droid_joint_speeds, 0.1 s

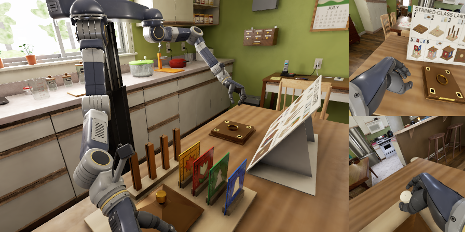R joints 49 40 -8 39 60 -31 3, 626 -569 70, 73 37 -57, 46 -89 0, 28, tips 15 17 124, 15 77 125, 6 44 74, -10 40 66, -22 39 60. L joints 63 82 -129 83 40 5 100, 551 244 98, 15 -66 -73, -97 -22 0, 16, tips 15 -31 124, 21 -62 126, 4 -62 125, -12 -63 122, -28 -65 109. Torso joints 699. Base. Camera 751 -760 439, -47 80 -39, 87 49 -5

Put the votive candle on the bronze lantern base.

[-0.05, 0.04, 0.09, -0.27, 0.30, 0.09, -0.41, 0.76, 0.000, 0.000, 0.000, 0.000, -0.012, 0.000, 0.000, 0.000, 0.000, 0.000, 0.000, 0.000, 0.000, 0.000, 0.000, 0.00, 0.00, 0.00, 0.00, 0.00, 0.00, 0.00, 0.84, 0.000, 0.000, 0.000, 0.000, 0.000, 0.000, 0.000, 0.000, 0.000, 0.000, 0.000, 0.000, 0.000, 0.000, 0.000, 0.000, 0.000, 0.000, 0.00]
